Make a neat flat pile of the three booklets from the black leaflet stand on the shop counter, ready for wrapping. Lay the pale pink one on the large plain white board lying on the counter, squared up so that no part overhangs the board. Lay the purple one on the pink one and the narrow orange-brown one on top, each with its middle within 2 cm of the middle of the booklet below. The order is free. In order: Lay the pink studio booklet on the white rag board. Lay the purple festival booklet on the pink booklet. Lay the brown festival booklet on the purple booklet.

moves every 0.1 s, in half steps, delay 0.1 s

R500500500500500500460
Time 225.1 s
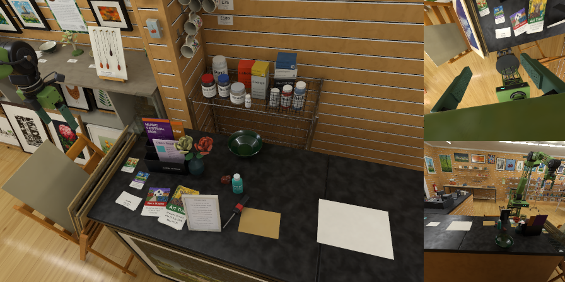C549 R357649413500600500594500465104e335550305

R508500506500506500460
R523500517503516499460
R543502531504528500460
R559506544506538501467
R574516553507548499500
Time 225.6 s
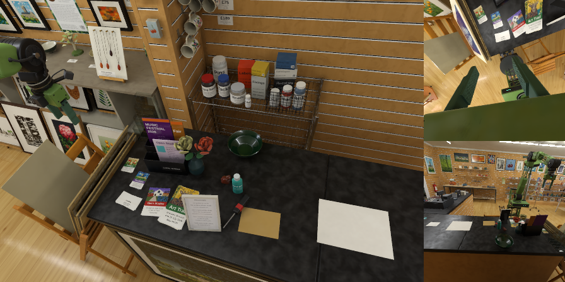C549 R364649417500600502587501451063e337552308

R584526556505554498500
R589536556504556500500
R590548554504556502500
R589560551502554501500
R587570546499552502500
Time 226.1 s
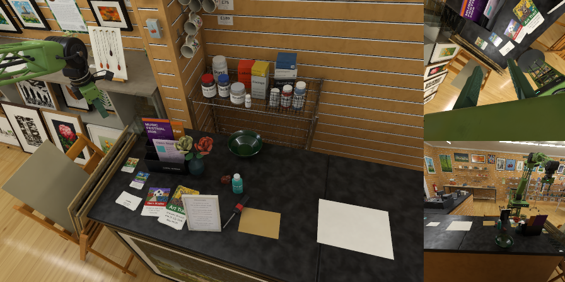C549 R390661434502600505546504411051e351561327

R584578542499550502500
R581584539499548502500
R577588534497544501500
R572592530496542503500
R568592526496540503500
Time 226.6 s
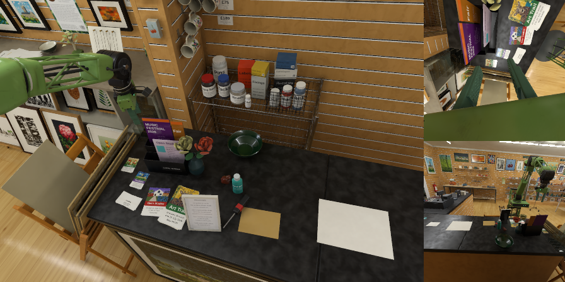C549 R412685444501600501502501400051e367576346

R560586522496534500500
R547570518496526498500
R532554511498520499500
R520530505500512500500
R508510502
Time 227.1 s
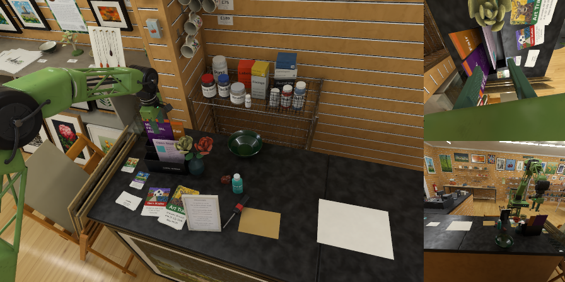C549 R423702448500600498479498402051e376586356

hold
R500500500500500500500
hold
R500512500
R500526500
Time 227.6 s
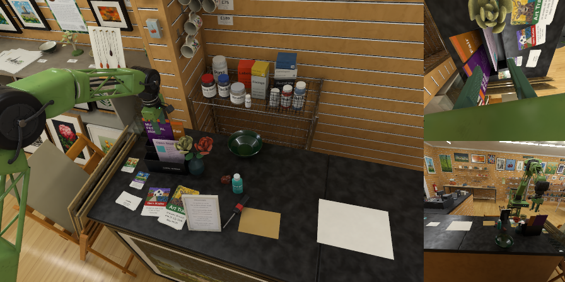C549 R424702448500600498479498402051e377587357

R501548503
R501570503
R499578502
R498576499
R499568497
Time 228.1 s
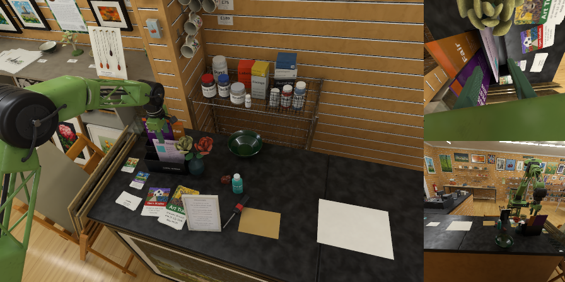C549 R424719449500600498479498402051e380593362

R501558498
R500544500
R500530500
R499514497
hold
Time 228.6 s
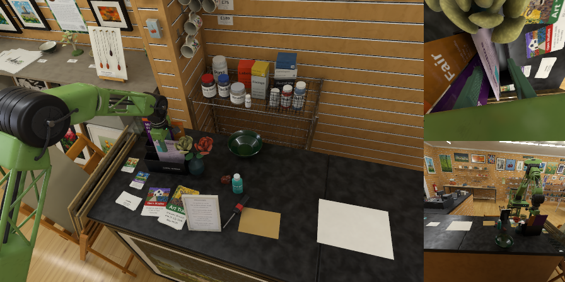C549 R424732448500600498479498402051e382599367

R500500500
hold
R500500500500500500460
R500500500500500500460
R500500500500500500460
R500500500500500500460
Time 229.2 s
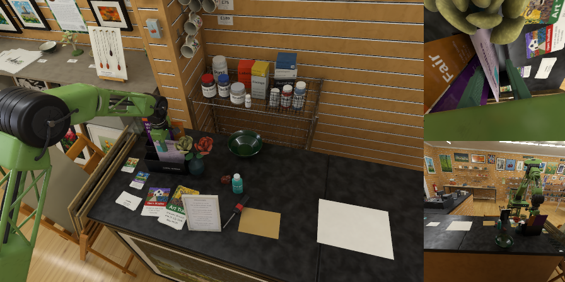C549 R424732448500600498479498402036e382599367

R500500500500500500471
hold
hold
hold
hold
R495498502
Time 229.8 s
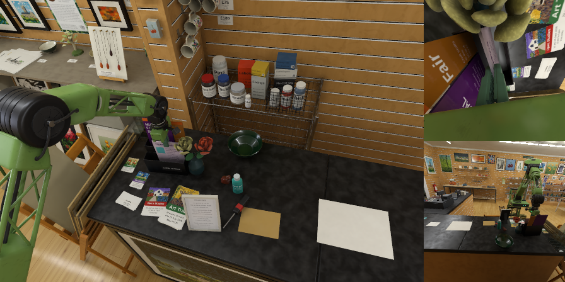C549 R424732448500600498479498402003e382599367

R489496504
R483488503
R478476505
R478450505
R485424504
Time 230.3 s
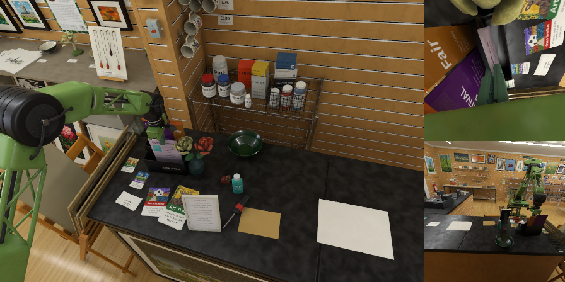C549 R420728449500600498479498402003e380597367

R493402501
R496392500
R497386501
R497384501
R497386501
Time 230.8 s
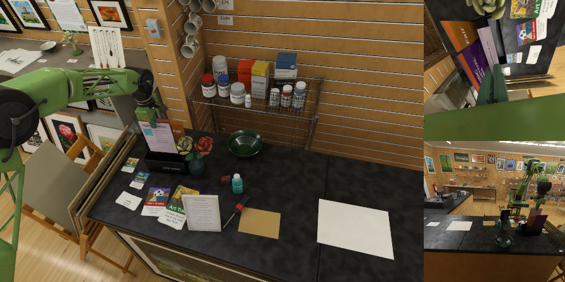C549 R418699450500600498479499402003e374586357

R497386501
R497388501
R497390501
R498408499
R500432500
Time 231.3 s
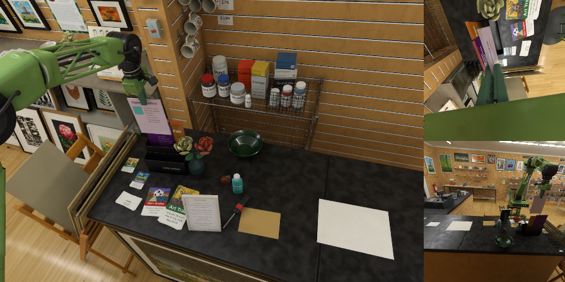C549 R417668450500600499479499402003e370579349

R500462500
R499488502
hold
hold
hold
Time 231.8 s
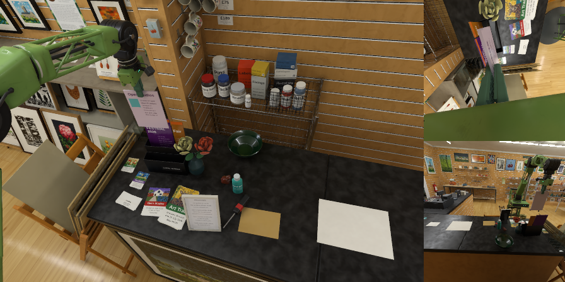C549 R417661450500600498479498402003e369577348

B500500496
B500500485
B500500471
B500500457
B500500445
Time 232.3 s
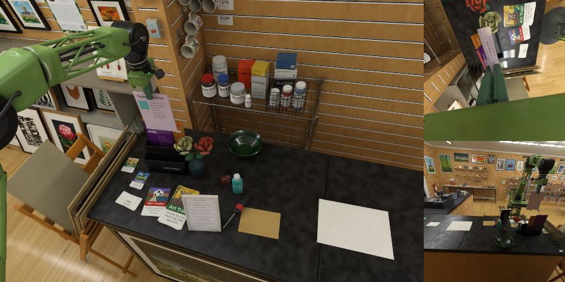C549 R430661443500600498473498404003e374577345

B500500437
R501498498 B500500432
B500500430
B500500431
B500500435
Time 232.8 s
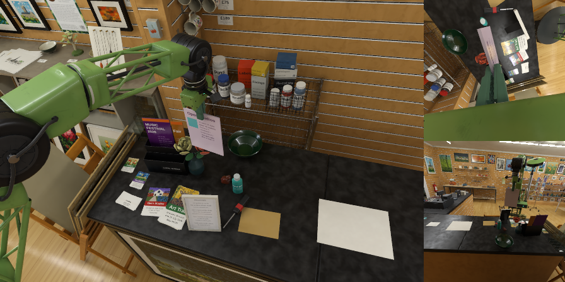C549 R482661404499600499447498415003e403577324

B500500442
B500500452
B500500464
B500500478
B500500492
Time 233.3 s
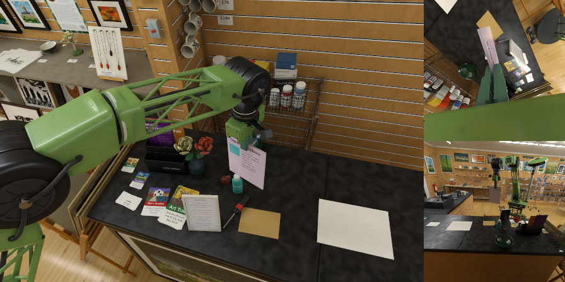C549 R508661375499600499434498425003e416577309

hold
hold
hold
R503502499
R518510495496492494500
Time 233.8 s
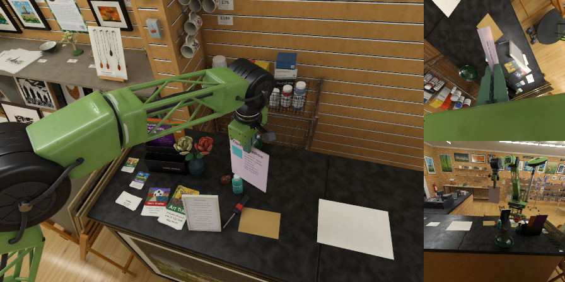C549 R507661375499600499434498425003e416577310

R540522490490484489500
R565538484485476484500
R585550479479468479500
R596558475475460477500
R600562477474456476500
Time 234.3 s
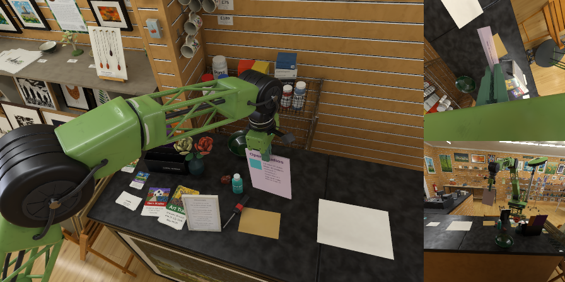C549 R526672370516597485455494411003e424585314

R600564477471454477500
R597564478467454480500
R595564481466454484500
R594568485467454486500
R588568487468454489500
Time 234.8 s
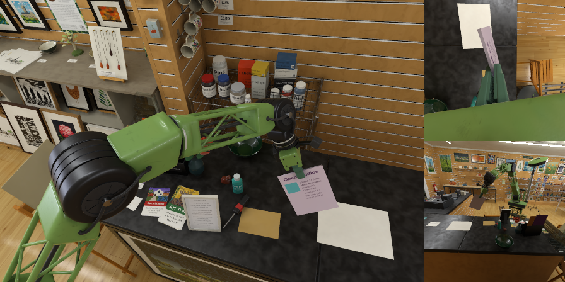C549 R551688365539587471490473404003e434596320

R586568488466452488500
R585570489465452490500
R581572492465454494500
R578574495464454496500
R574576498464454496500
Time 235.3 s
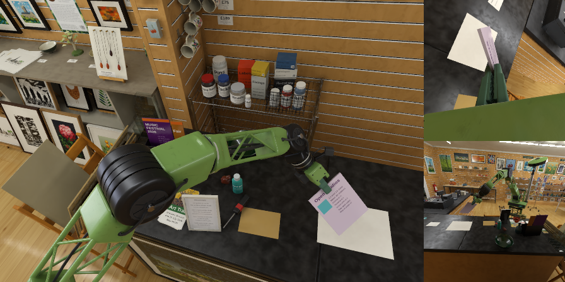C549 R574708361558574466527443422003e447612325

R571576500464454496500
R571578500464454496500
R565580502465456499500
R558580503467458500500
R545572504474466499500
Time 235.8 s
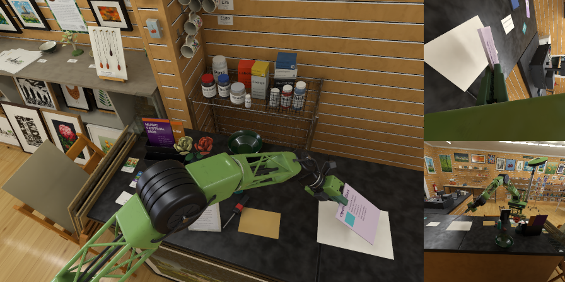C549 R593730361573562471552423463003e460631327

R531564504480476499500
R519552502489486499500
R508544502496492500500
R502528501
R500520500
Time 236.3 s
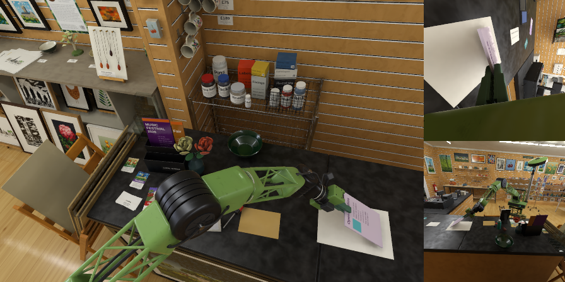C549 R600745362577559476556419483003e467644328

hold
hold
R498498499
hold
R500502500500500500530
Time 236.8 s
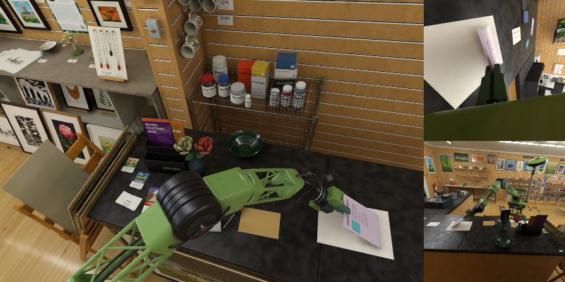C549 R599747362577559476556419483003e468645329

hold
hold
hold
hold
hold
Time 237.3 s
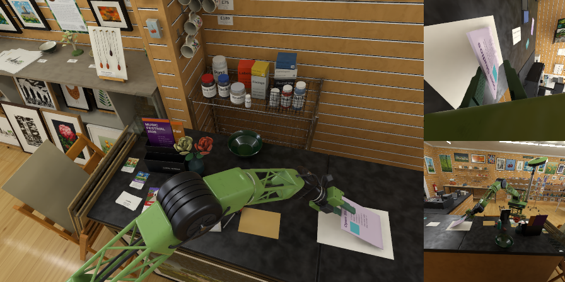C549 R599747362577559476556419483036e468646329

hold
R495508502
R488520503
R481534507
R479544508
R476550508
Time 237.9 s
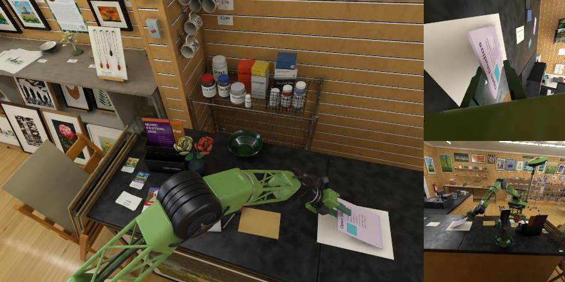C549 R596753363577559476556419483036e468647330

R479550508
R480544506
R480538506
R476522508
R473508509
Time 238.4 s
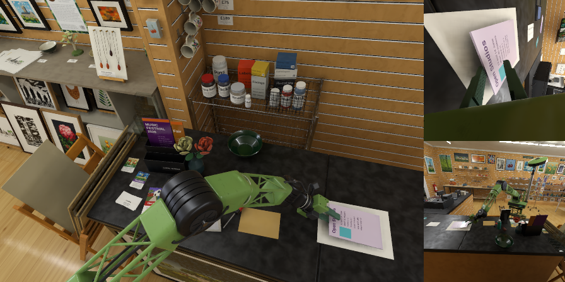C549 R590765365577559476556419483036e468651333

R472494509
R470480508
R466460510500502500500
R464436514504506500500
R457422515513516500500
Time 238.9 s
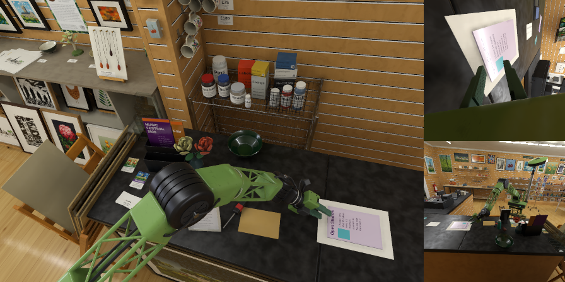C549 R582759368577559476556419482036e463645336

R452420517521528497500
R442424523528536498500
R437428530533542500500
R433430530536546499500
R429436533537546502500
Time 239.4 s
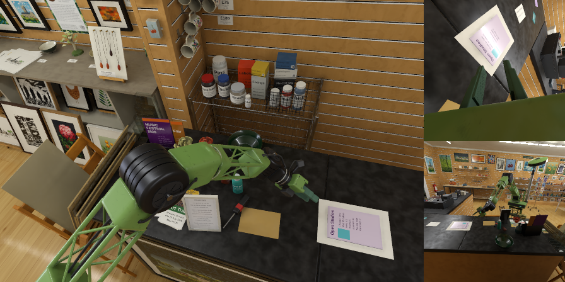C549 R566737374570564469543427446036e451628338

R426440535536546504500
R425442537535546506500
R420448542534546507500
R418448543536546508500
R413452547535546510500
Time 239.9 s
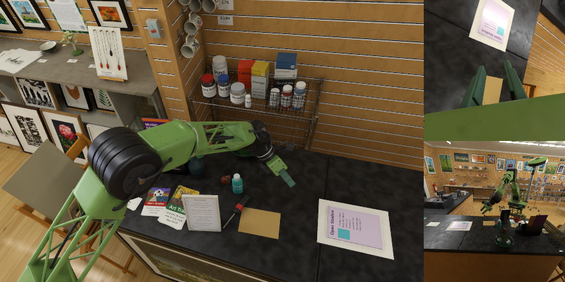C549 R545721384552578466513453413036e438615340

R411454548533546514500
R408458554532546517500
R404456556531546519500
R401460559530546521500
R397460562530544525500
